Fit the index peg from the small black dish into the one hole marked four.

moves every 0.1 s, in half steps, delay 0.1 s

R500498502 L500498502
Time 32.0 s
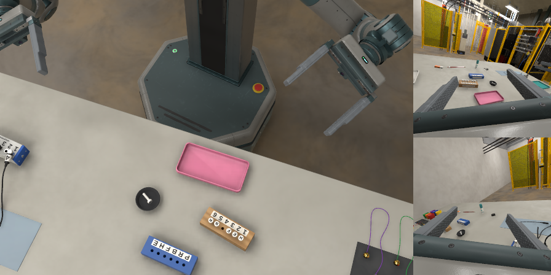C565 R395719384529507404411539476128e367782498 L552722371425509434437461567128e609782468

L490502495504500502500
L473510483512500503493
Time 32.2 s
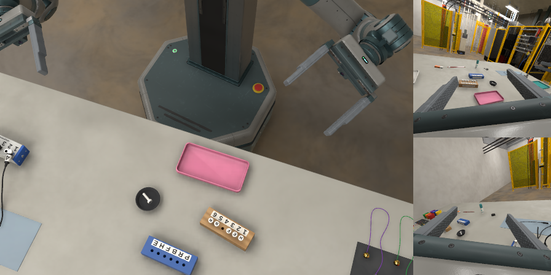C565 R395719384529507404411539476128e367782498 L552722371425509434437461567128e609782468

L448520465524500507500
L423530448536498508489
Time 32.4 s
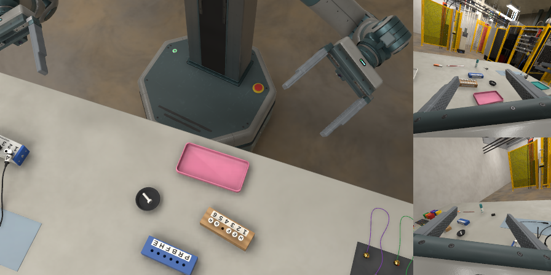C565 R395719384529507404411539476128e367782498 L549723369425510435437457565121e610781467

L406536437543498510500
L398538433547498510486
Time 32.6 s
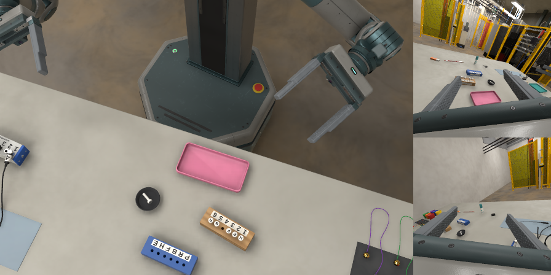C565 R395719384529507404411539476128e367782498 L543726364425515436438449560110e612779463

L396538435549500509500
L397538439550500507485
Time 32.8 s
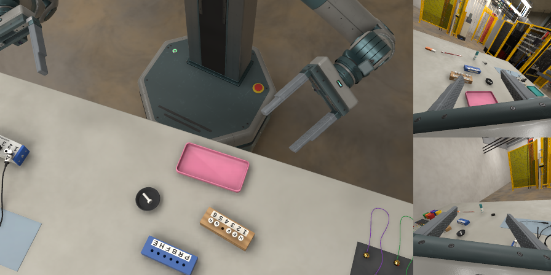C565 R395719384529507404411539476128e367782498 L532730357424523439440438551096e616773450

L399536445550500505500
L399534449552500503484
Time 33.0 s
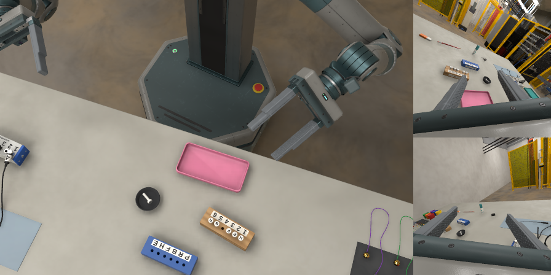C565 R395719384529507404411539476128e367782498 L526732353423528442442432544081e617771444

L401534453552502503500
L406534457552502501486
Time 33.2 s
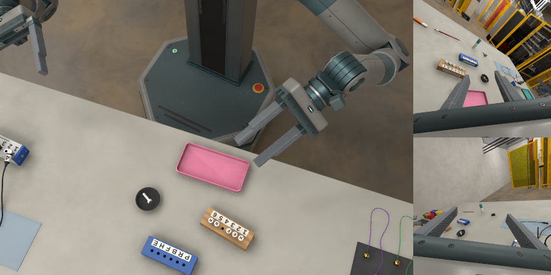C565 R395719384529507404411539476128e367782498 L518735349423535447443425534065e618766433

L410534463550502499500
L414532467550502497488
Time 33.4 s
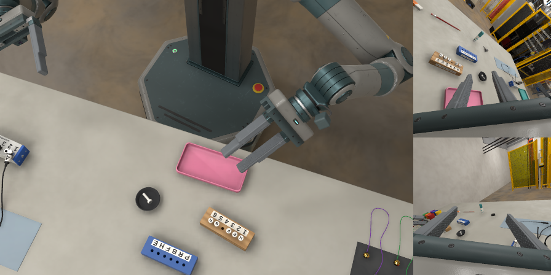C565 R395719384529507404411539476128e367782498 L508739345422544455443420520051e617756417

L418530470550502495500
L423528474552500493490
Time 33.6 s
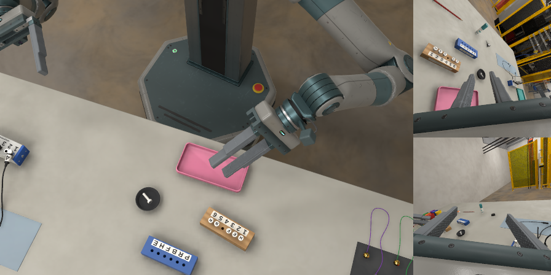C565 R395719384529507404411539476128e367782498 L502741343422549461443419512039e616754412

L427526478552500491500
L429524482550500489487
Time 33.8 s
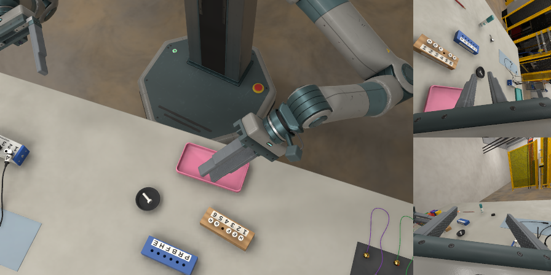C565 R395719384529507404411539476128e367782498 L495744340424558470440420497029e609748399

L431522484550502489500
L433520488549502487500
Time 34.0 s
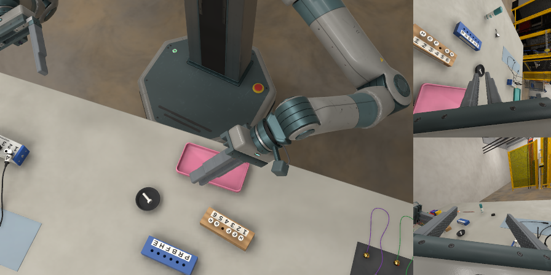C565 R395719384529507404411539476128e367782498 L491746339425562477439422489016e605748395

L437518491549502485500
L442516493547500485500
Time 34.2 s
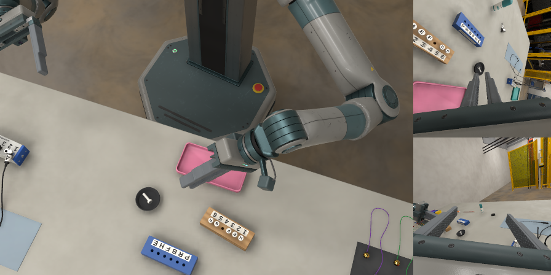C565 R395719384529507404411539476128e367782498 L485748338427567487436426479016e597747388

L446514495547500483500
L448514497547498483500
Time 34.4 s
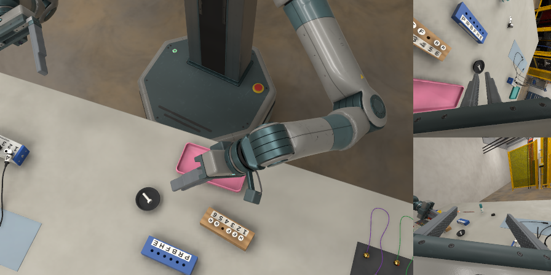C565 R395719384529507404411539476128e367782498 L480750337430572496433433469016e588747381

L452512497547498481500
L454510496547498481500
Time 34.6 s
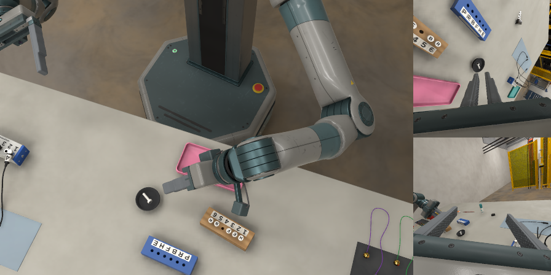C565 R395719384529507404411539476128e367782498 L476751336434575506430441460016e580746377

L456508498545498480500
L456508498545496480500
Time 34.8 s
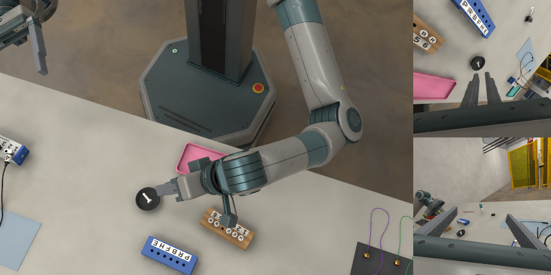C565 R395719384529507404411539476128e367782498 L472752336439577519426454451016e569743371

L458510500545496480500e416462460
L460512500545496480500e422454464
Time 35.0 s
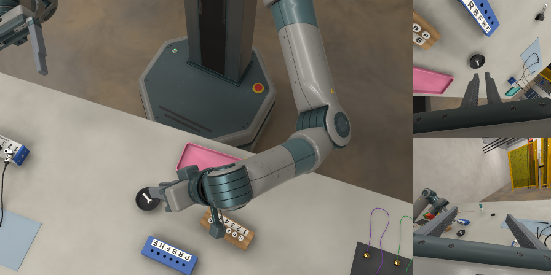C565 R395719384529507404411539476128e367782498 L468753336443577528424465445016e561740368

L464516500545496478500e430448468
L468522502545494478500e430452472
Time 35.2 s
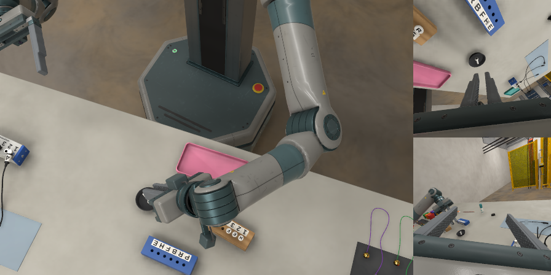C565 R395719384529507404411539476128e367782498 L465754335447577536423474441016e559738366

L478528507539494480500e445462479
L489530511533494482500e459480490
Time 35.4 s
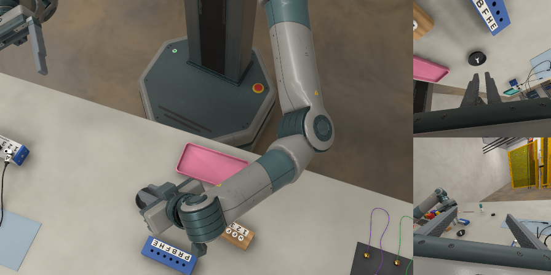C565 R395719384529507404411539476128e367782498 L463756336451575545423487438016e553734364

L499522512521496489500e476490493
hold
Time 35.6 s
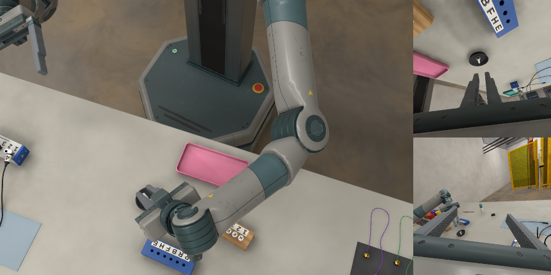C565 R395719384529507404411539476128e367782498 L462759336454573551423497436016e549732363

hold
hold
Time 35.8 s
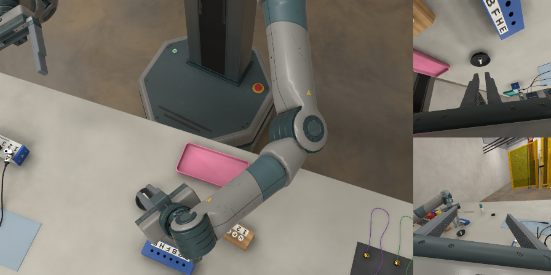C565 R395719384529507404411539476128e367782498 L462760337455572553424500435016e549732362

L500500502
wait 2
L502498504
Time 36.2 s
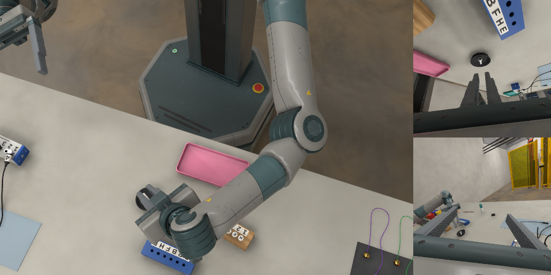C565 R395719384529507404411539476128e367782498 L462760337455572553424500435016e549732362

hold
hold
hold
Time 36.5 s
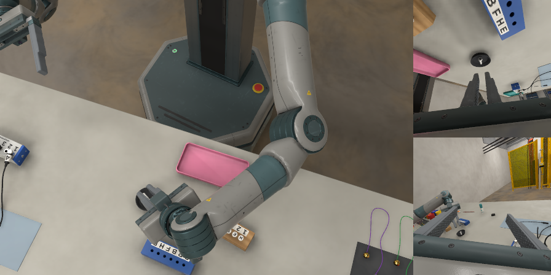C565 R395719384529507404411539476128e367782498 L462760337455572553424500435016e549732362

L500500502
L500514502
L498528502500502498500
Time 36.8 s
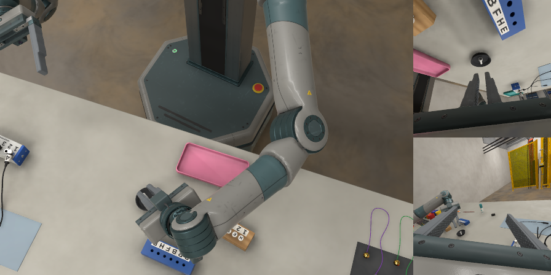C565 R395719384529507404411539476128e367782498 L462760337455572553424500435016e549732362

L498542502
L500546500
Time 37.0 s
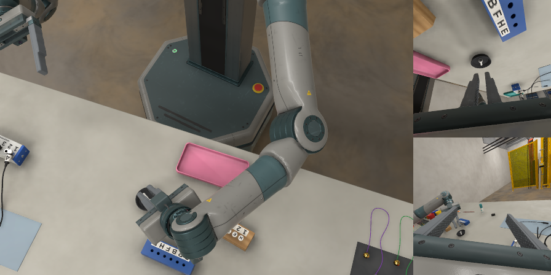C565 R395719384529507404411539476128e367782498 L462763337455572553423500436016e548733363

L502542500500502500500
L502536502
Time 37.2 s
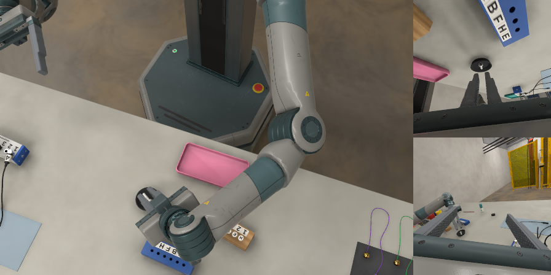C565 R395719384529507404411539476128e367782498 L462766337456572553423500436016e548734363

L500526502
L500518502
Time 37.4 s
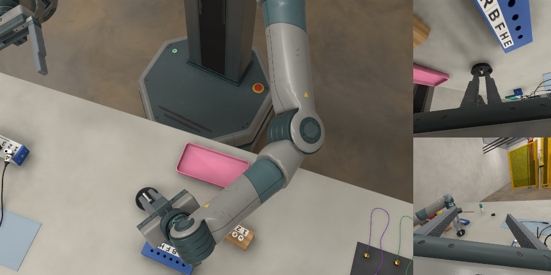C565 R395719384529507404411539476128e367782498 L462769337456572554423500437016e548735363

L500510502
hold
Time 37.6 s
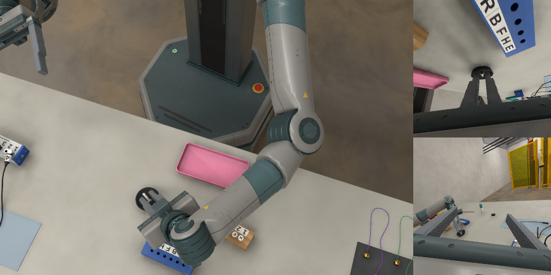C565 R395719384529507404411539476128e367782498 L462771337456572554423500437016e548736364

hold
L500498502500500500495
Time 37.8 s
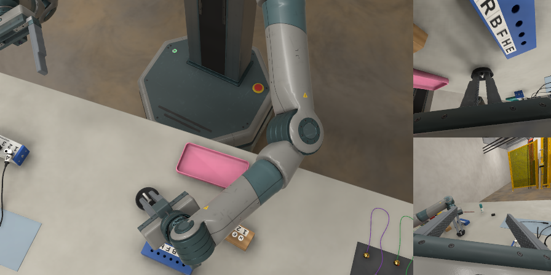C565 R395719384529507404411539476128e367782498 L462772337456572554423500437016e548736364

hold
hold
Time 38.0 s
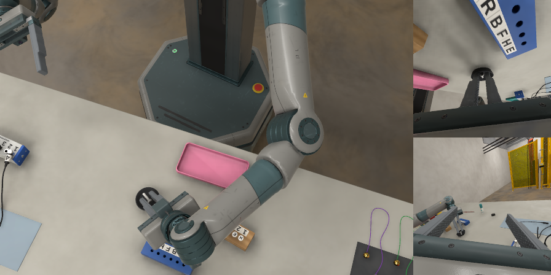C565 R395719384529507404411539476128e367782498 L462772337456572554423500437016e548736364

L500498502500500500497
hold
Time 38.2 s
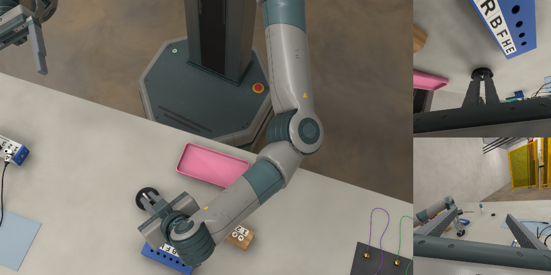C565 R395719384529507404411539476128e367782498 L462772337456572554423500437012e547736364

L500498502500500500497
L500498502500500500497
L500498502500500500497
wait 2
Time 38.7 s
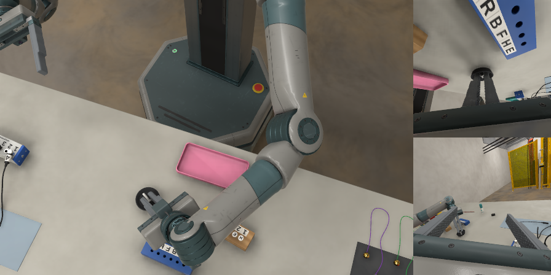C565 R395719384529507404411539476128e367782498 L462772337456572554423501437011e547736364

hold
hold
L502496504
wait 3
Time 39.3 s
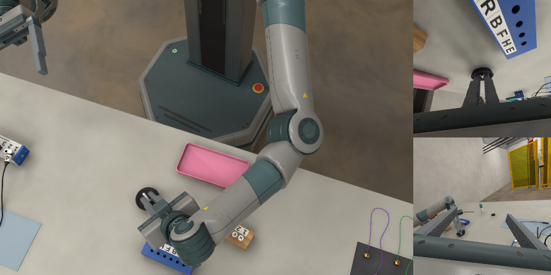C565 R395719384529507404411539476128e367782498 L462772337456572554423501437011e547736364

hold
L500474502494502500500
L500450502488504503500
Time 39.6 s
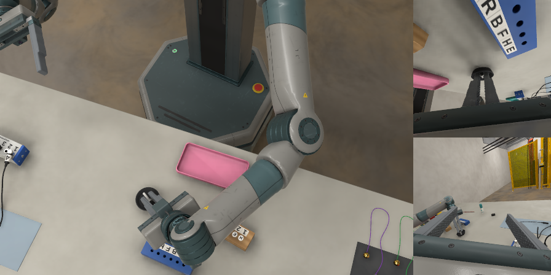C565 R395719384529507404411539476128e367782498 L462772337456572554423501437011e548736364

L502432502476508507500
L506432504466514510500
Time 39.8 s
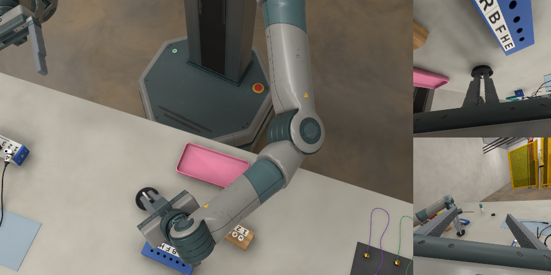C565 R395719384529507404411539476128e367782498 L462769337456573553422499437011e548735363

L514440501458518510500
L522446499454520510500
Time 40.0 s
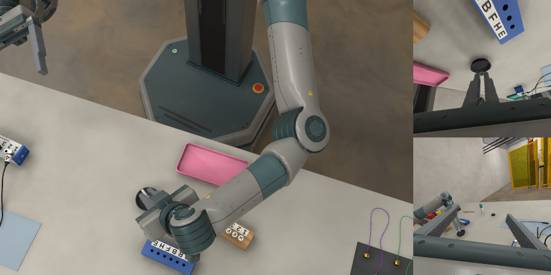C565 R395719384529507405411539476128e367782498 L463762337456577546420489441011e553732363

L532454492454520508500
L540460490454522508500
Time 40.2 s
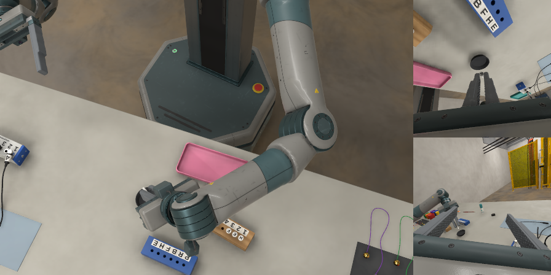C565 R395719384529507405411539476128e367782498 L464759337456580540418482446011e555731363

L547470487454522506500
L551478485456522504500
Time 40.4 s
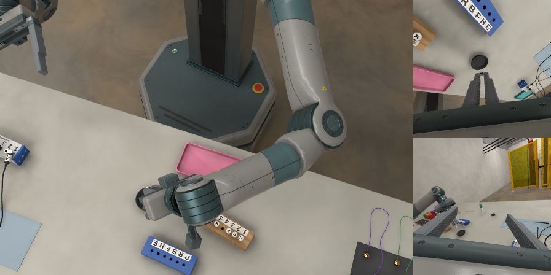C565 R395719384529507405411539476128e367782498 L467756336456584532415473454011e559729363

L559488483456524502500
L563494481456524502500
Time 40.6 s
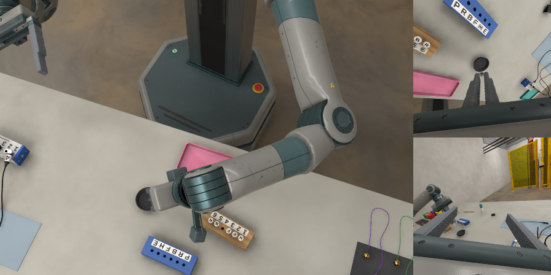C565 R395719384529507405411539476128e367782498 L471754334456587524413466463011e564727364

L567498478454524500500
L569500476454524498500
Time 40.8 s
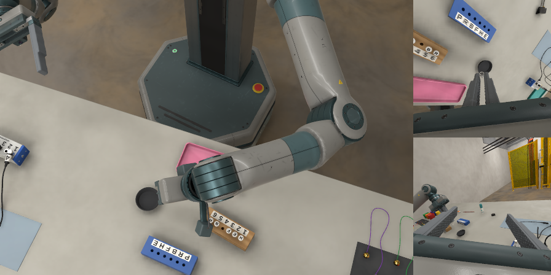C565 R395719384529507405411539476128e367782498 L477754332457589514411461477011e573726366

L571500476456524496500
L571502476456524496500
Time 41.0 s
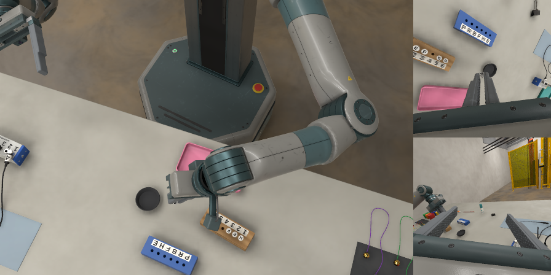C565 R395719384529507405411539476128e367782498 L481754330458590506410459485011e576726367

L569502476456524494500
L567502476456524492500
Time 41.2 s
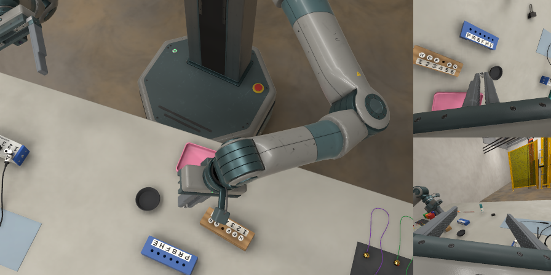C565 R395719384529507405411539476128e367782498 L487754328459591498409459496011e582725370

L565502476455524490500
L561504477455524490500
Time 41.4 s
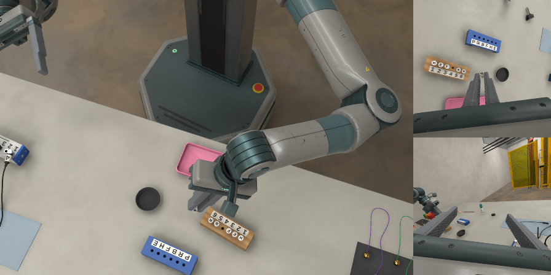C565 R395719384529507405411539476128e367782498 L493754326460591489408461508011e588724373

L557508479455524488500
L551512481455524488500
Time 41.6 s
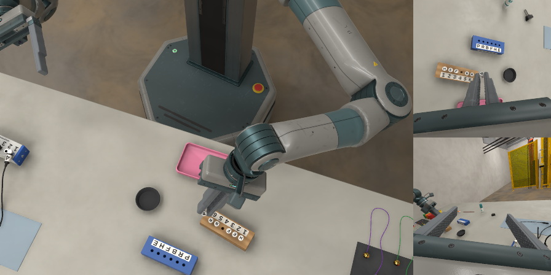C565 R395719384529507405411539476128e367782498 L498755324461590480408465519011e594723376

L545516484457524486500
L537520486457522484500
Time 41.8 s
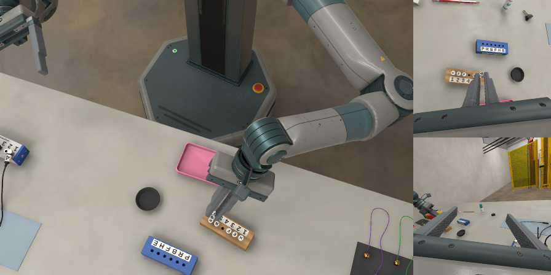C565 R395719384529507405411539476128e367782498 L502756322462588472409471529011e599723379

L528520491457522482500
L518518493457520482500
